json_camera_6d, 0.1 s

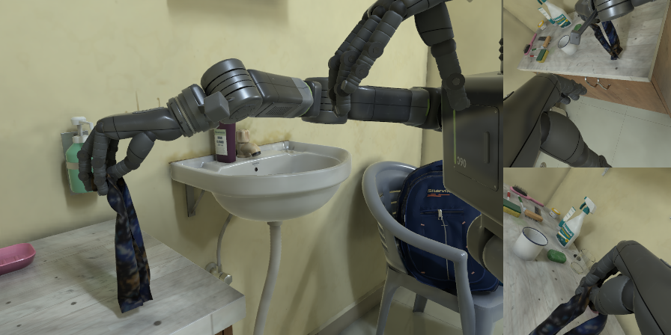R -205 26 502, -45 89 13, -88 -41 -25, 0, tips 4 55 118, 20 43 122, 2 63 130, -13 47 121, -27 48 109. L 149 -68 370, 4 97 23, 100 -2 -8, 96, tips 15 12 123, 21 -106 124, 4 -106 125, -13 -107 122, -28 -104 102. Camera 1185, -4 -97 -23
{"right": {"position": [-0.205, 0.026, 0.502], "rotation": [0.168, 0.222, -0.960, -0.879, -0.408, -0.248], "gripper": 0.000, "thumb": [0.004, 0.055, 0.118], "index": [0.020, 0.043, 0.122], "middle": [0.002, 0.063, 0.130], "ring": [-0.013, 0.047, 0.121], "little": [-0.027, 0.048, 0.109]}, "left": {"position": [0.149, -0.068, 0.370], "rotation": [0.072, -0.229, 0.971, 0.997, -0.022, -0.079], "gripper": 0.096, "thumb": [0.015, 0.012, 0.123], "index": [0.021, -0.106, 0.124], "middle": [0.004, -0.106, 0.125], "ring": [-0.013, -0.107, 0.122], "little": [-0.028, -0.104, 0.102]}}

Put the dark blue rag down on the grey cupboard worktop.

{"right": {"position": [-0.216, 0.057, 0.520], "rotation": [0.151, 0.225, -0.963, -0.882, -0.410, -0.234], "gripper": 0.000, "thumb": [0.018, 0.074, 0.108], "index": [0.019, 0.034, 0.117], "middle": [0.004, 0.043, 0.120], "ring": [-0.013, 0.047, 0.121], "little": [-0.027, 0.048, 0.109]}, "left": {"position": [0.149, -0.068, 0.371], "rotation": [0.072, -0.228, 0.971, 0.997, -0.022, -0.079], "gripper": 0.096, "thumb": [0.015, 0.012, 0.123], "index": [0.021, -0.106, 0.124], "middle": [0.004, -0.106, 0.125], "ring": [-0.013, -0.107, 0.122], "little": [-0.028, -0.104, 0.102]}}
